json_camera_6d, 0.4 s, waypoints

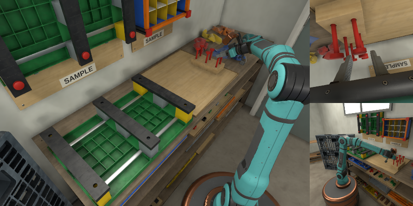R 422 -314 1243, -61 4 79, -66 52 -54, 42. Camera 788, 1 -72 -70
{"arm": {"position": [0.422, -0.314, 1.243], "rotation": [0.430, 0.855, 0.291, -0.662, 0.518, -0.541], "gripper": 0.042}}

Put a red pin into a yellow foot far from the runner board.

{"arm": {"position": [0.422, -0.310, 1.247], "rotation": [0.429, 0.855, 0.291, -0.663, 0.517, -0.542], "gripper": 0.042}}
